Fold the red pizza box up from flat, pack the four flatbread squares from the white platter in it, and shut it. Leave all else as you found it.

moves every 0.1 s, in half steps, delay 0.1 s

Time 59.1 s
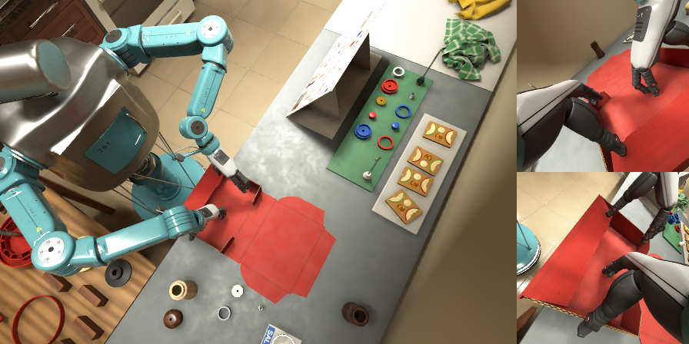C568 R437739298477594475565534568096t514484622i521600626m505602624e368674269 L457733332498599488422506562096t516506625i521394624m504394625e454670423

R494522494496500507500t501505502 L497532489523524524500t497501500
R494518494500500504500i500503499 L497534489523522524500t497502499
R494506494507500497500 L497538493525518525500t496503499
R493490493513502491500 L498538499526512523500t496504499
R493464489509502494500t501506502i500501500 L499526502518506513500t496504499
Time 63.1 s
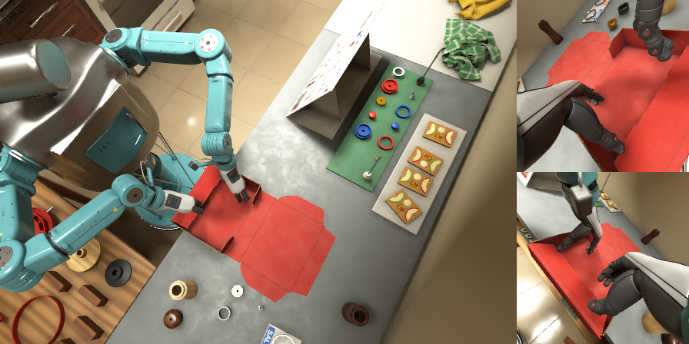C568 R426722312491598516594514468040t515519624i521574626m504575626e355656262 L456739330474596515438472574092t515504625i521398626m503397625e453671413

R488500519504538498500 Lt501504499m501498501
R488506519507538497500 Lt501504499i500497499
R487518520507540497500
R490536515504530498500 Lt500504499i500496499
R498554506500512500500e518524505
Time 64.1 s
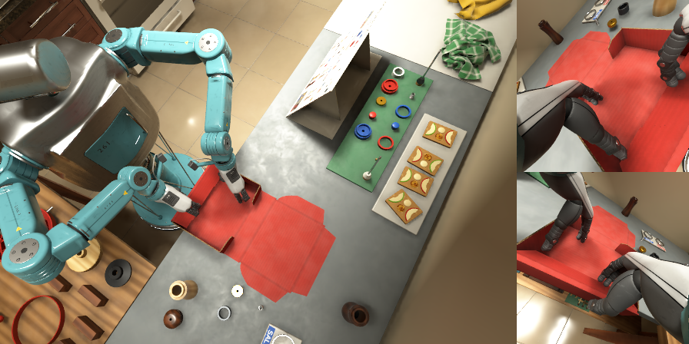C568 R423736317501598522577513437040t515519624i521574626m504575625e362663265 L456740330475596514438473574096t515510624i521395625m503396624e453671413

hold
Lm501496502
Rm500499500
R500506500t500503500i500497500m500499500
R500510500t500504500 Lm501495501
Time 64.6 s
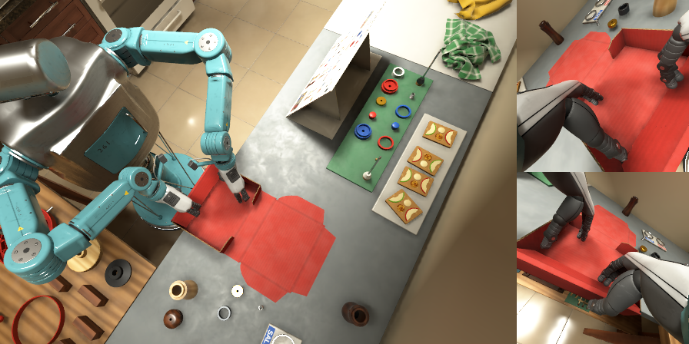C568 R423736317501598521577513437040t515520624i521574626m504576625e363663266 L456739330475596514438473574096t515512623i521396625m504396625e453671413

R497516501t500507499i500495499m500498500
R497520501 Lm501494500
R497520501
R497520501 Lm502493500
R497520501
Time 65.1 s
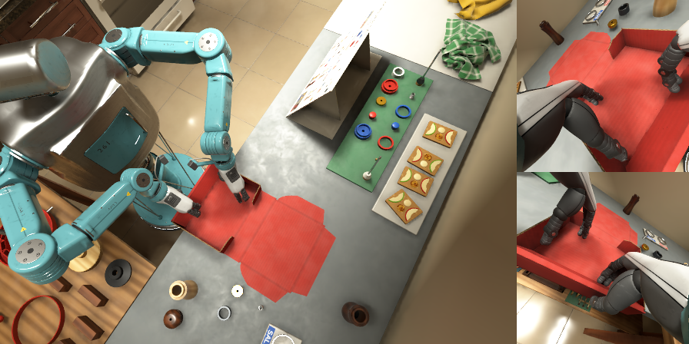C568 R422740317501598522577513437031t515526623i521569625m504576625e363666265 L456739330475596514438473574096t515512623i521396625m504396626e453671413

R497520501 Lm502493500
R499518502 Lm502492500
R499514502
R500510500
R498508499m500499500 Lm501491499
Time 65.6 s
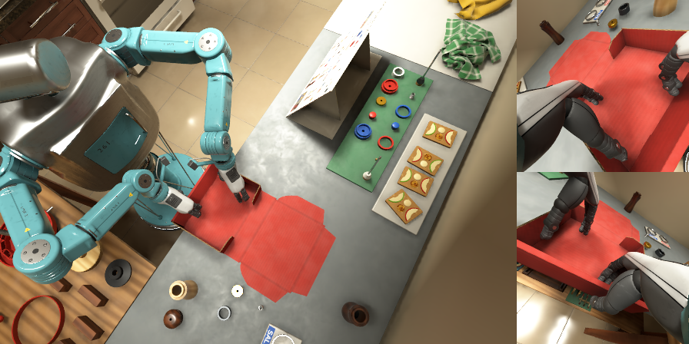C568 R422742318501598521577513437030t515526623i521569625m504574625e364668266 L456739330475596514438473573096t515512623i521396625m504396626e453671413

Rt500502500i500498500m500497500
hold
Lm501491499
hold
Lm501490499
L495510504
R496508502 L494480506
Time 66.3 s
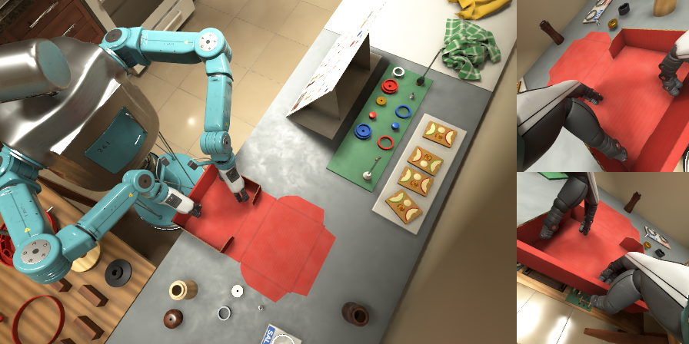C568 R422742318501598521577513437027t515528623i521569625m504573624e363668265 L456739330475596514438473573096t515512623i521396625m504395625e453671413

R493508503t500502500i500497500m500497500 L491446506
R493506503500500500500 L478418512504500505500m500501500e496450514
R492506505498500499500 L457420527506500502500m499507500
R493504503496500495500t500504499m500498500 L433444543510498499500
R496502502493500493500t500505499i499497499m500497500 L417466554513496499500m499505500
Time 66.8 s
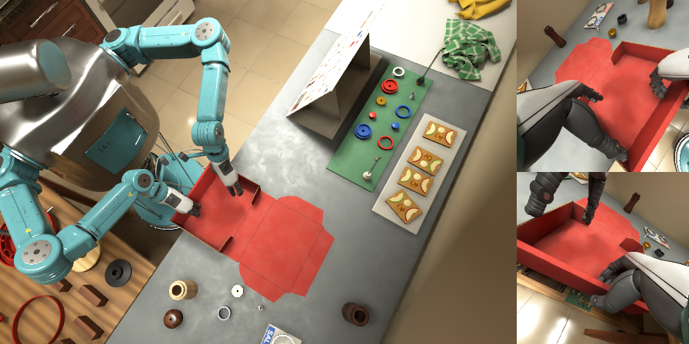C568 R421743318503598520577511437025t515528624i522567625m504571624e364668266 L449724335473595518438469572096t515512623i521396625m504391625e452661417

R496502502492500490500t500506498i499496499 L412472558514496500500
R496502502490500489500t501507498i499495499m500496500 L417470554514498500500e490460512
R497502501490500489500t501508498i500495499e511496509 L425470547513498499500
R499502502490500489500i500494498m500496499 L441476538510498499500
R499500502490500489500t500509498i500493498m500496498 L467488522
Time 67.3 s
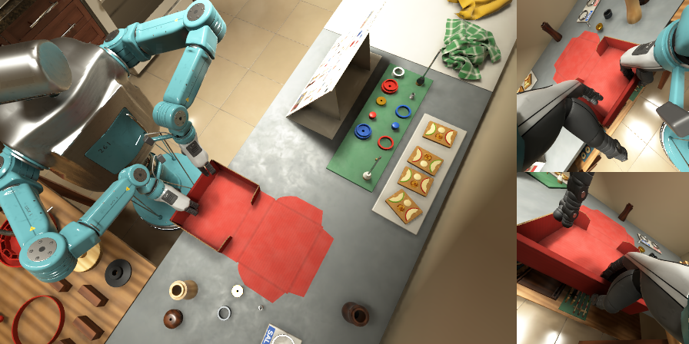C568 R421743318512598512577498437022t516531623i521566625m504570625e366668268 L428716349474593527435463567096t515512623i521396625m504394625e450651421

R499502502490500489500t500509498m500495499 L490498508
R499502502490500486500t501510498i500493499m500495499 L500500500502500501500
R499502502491500487500t501510497i500492498m500495499
R500500500502500501500t501511497i500491498m500494498
R502500497510500514500t501511497i499490497m500494498 L500502500
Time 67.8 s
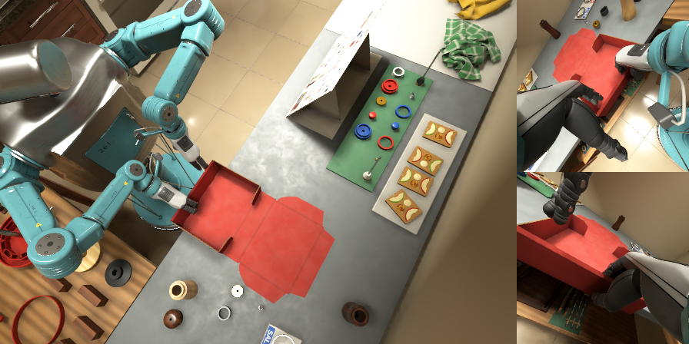C568 R421743318522597505577486437015t516535622i521563624m504567625e368670269 L425715351474592529435461566096t515512623i521396625m504394625e449651421

R502496497513500517500t500511497i499490497m500494498
R501494498512500515500t501513496i499489497m500494498
Rt501515495i500489497m500493498
Rt502517494i500488496
Rt502518494i500488496m500493498
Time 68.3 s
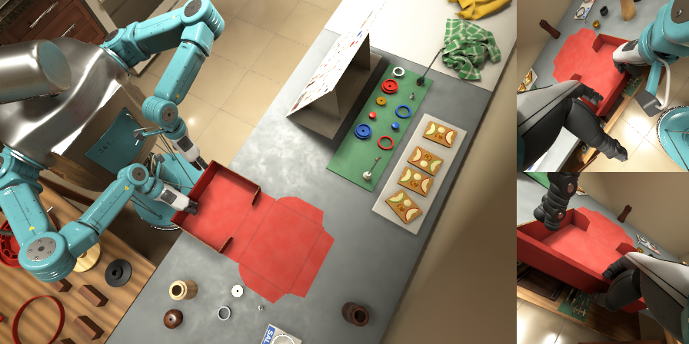C568 R421742318511598513577500437013t515534623i521561625m504565624e365668267 L425715351474592529435461566096t515512623i521396625m504394625e449651421

Rt502520493i499487496m500493498
hold
Rt502520492i499486495m500492497
hold
R499498502 L498500499
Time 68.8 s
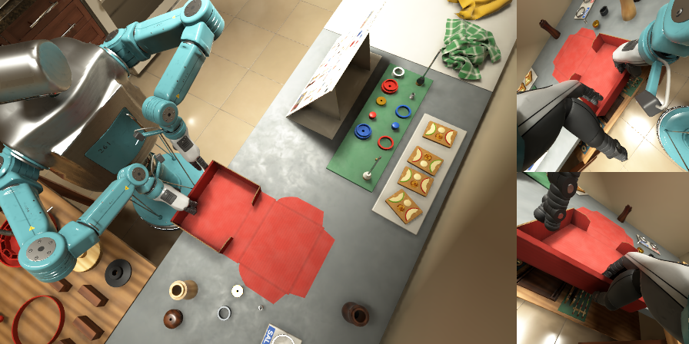C568 R421742318511598513577500437010t515536623i521560625m504563624e365668267 L425715351474592529435461566096t515512623i521396625m504394625e449651421

hold
hold
hold
hold
R503504499502500504500t500514495i499490496m501494498
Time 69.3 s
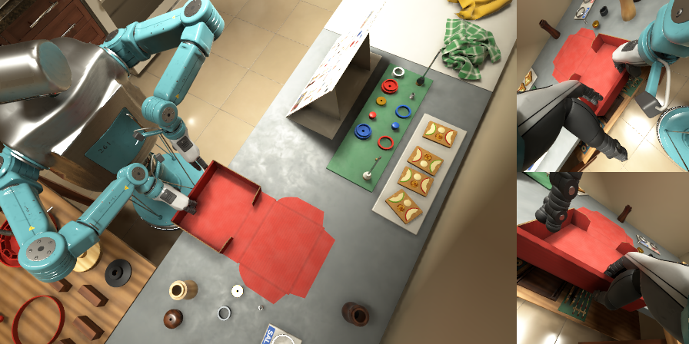C568 R421742318511598513577500437007t516538622i521558624m504562624e365668267 L425715350474592529435461566096t515512623i521396625m504394625e449651420

R505508496506500506500t500505499i500496499m500498500
R505502496506500509500t500499500i500501500m500501500e495492497
R502494497508500510500m500502500
R504494498510500514500t500499499i500502500m500502500
R505498496510500514500i500502500m500502500
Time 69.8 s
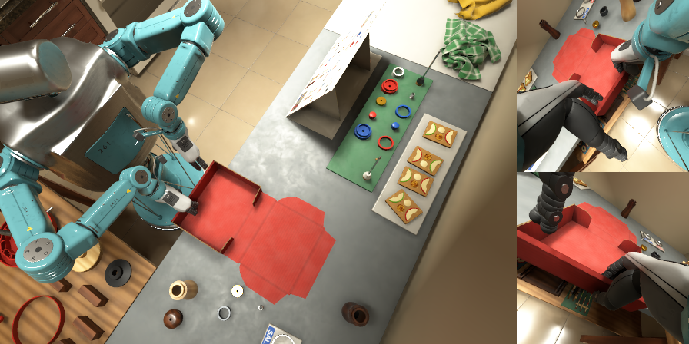C568 R421742318504598519577509437011t516535623i521560624m504563624e364667266 L425715350474592529435461566096t515512623i521396625m504394625e449651420

R504502498 L500500500
R500504500
R500508500m500499500
R500510500
Ri500499500m500497500
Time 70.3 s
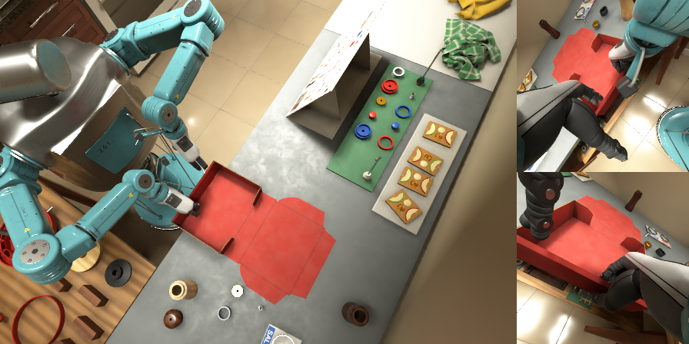C568 R422742318500598522577514437015t515534622i521562624m504565624e364667266 L425715351474592529435461566096t515512623i521396625m504394625e449651420

hold
Rt501502500
Rm500498499
Rt501503500
Rm500498499
Rt500496501i500501500m500502501
R496502502t500505499i500496499m500499500
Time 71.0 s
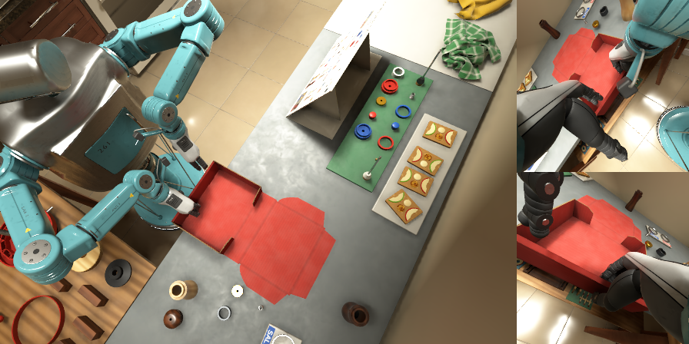C568 R422743318500598522577514437015t516533623i521562625m504564624e364667266 L425715351474592529435461566096t515512623i521396625m504394625e449651420

R495502504t502519494i499488496m500495499
R495502504499500497500t503531486i499480492m500490497
R496502502496500495500
R497498501495500492500t503527487i499481492m501490496
R497496501492500490500t503524489
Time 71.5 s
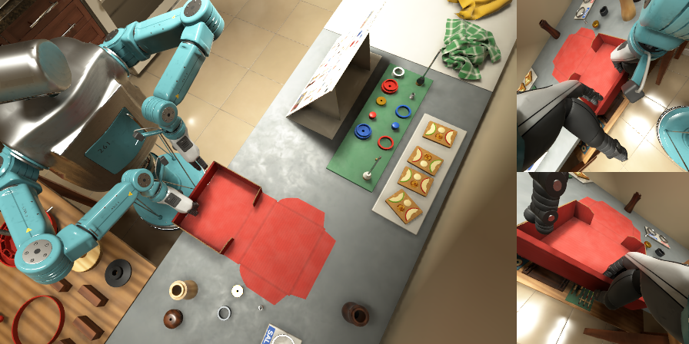C568 R421743318503598520577510437004t515540622i520558624m504561623e364668266 L425715351474592529435461566096t515512623i521396625m504394625e449651420

R497498501490500489500t504524488i500480491m501489496
R499500502490500489500t505525488e509496508
R499500502490502489500
R499500502490502489500
R496502502492500490500
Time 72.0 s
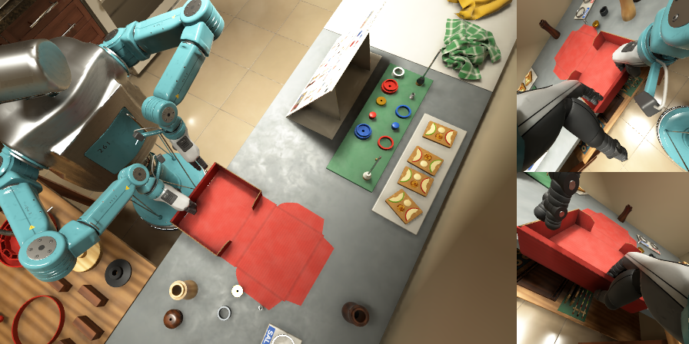C568 R421743318513599511577497437004t515540622i516558624m504559624e366668268 L425715351474592529435461566096t515512623i521396625m504394625e449650420

R499500502492500490500
R499500502490500489500
R499500502490500486500t503524488i503479490m500492496
R496500502488500485500
R496500502490500489500
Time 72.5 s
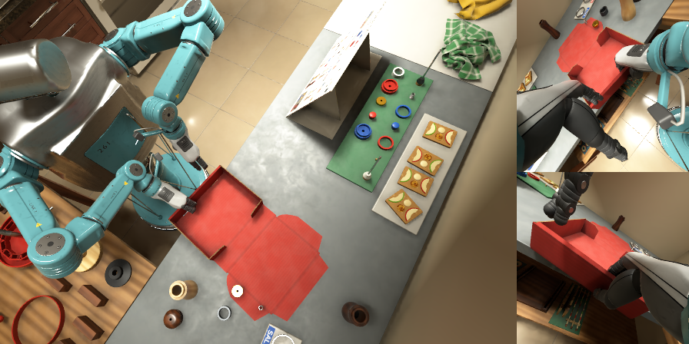C568 R421743318524597503576483438003t519541622i524558624m504559623e369670270 L425715350474592529435461566096t515512623i521396625m504394625e449650420

R500498500500500500500t499524489i496480491e502494504
R503498499508500510500
R504498498512500515500i492483492m500489495
R502498497514500516500
R501496498512500515500t504526487m501488494
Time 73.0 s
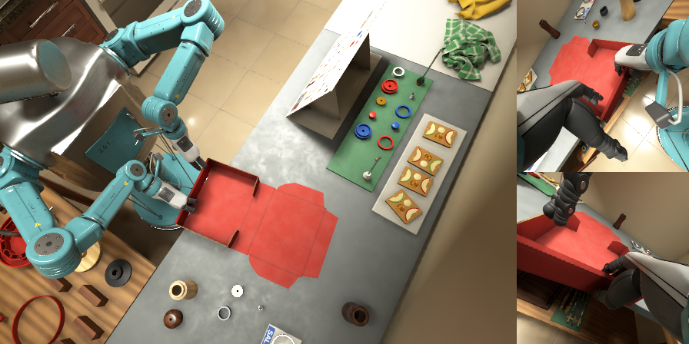C568 R421743318516598509577493437004t512540622i521556624m503562625e367668268 L425715351474592529435461566096t515512623i521396625m504394625e449650420

R501494498510500511500t507525488i499482492
R500496500506500506500
R500498500
Rt506526487i493485493
hold
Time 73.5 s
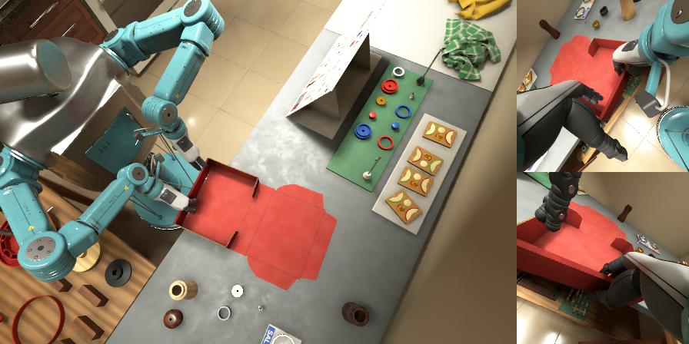C568 R421742318511599513577500437003t514539622i527554624m505561624e365667267 L425715351474592529435461566096t515512623i521396625m504394625e449651420

hold
Rt509526487i498483491
hold
hold
hold
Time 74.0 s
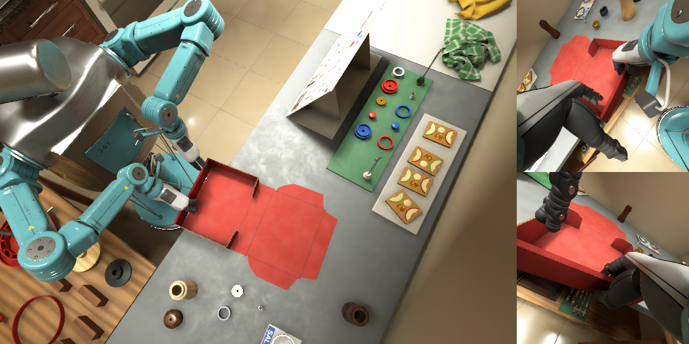C568 R421742318511598513577500437003t514539622i528554623m505561624e365667267 L425715351474592529435461566096t515512623i521396625m504394625e449651420

hold
Rt508527487
hold
B505500500
Rt509527486i492483491 B517500500
B531500500
B539500500
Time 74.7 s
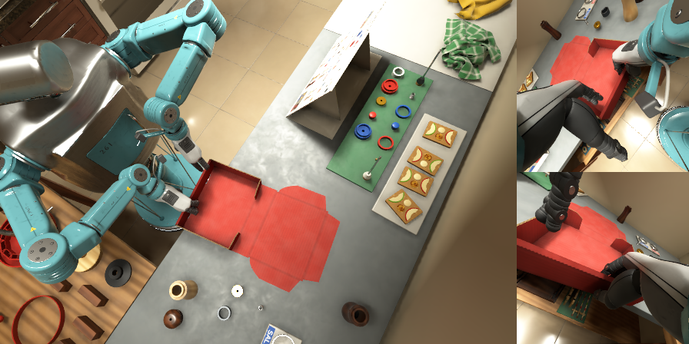C568 R426741315511598513577499437004t513539622i520556624m505560624e371667264 L430715347474592529435461566096t515512623i521396625m504394625e455650417

Rt512527486i500483492 B536500500
B523500500
R496496502500500500500
hold
Ri497481491
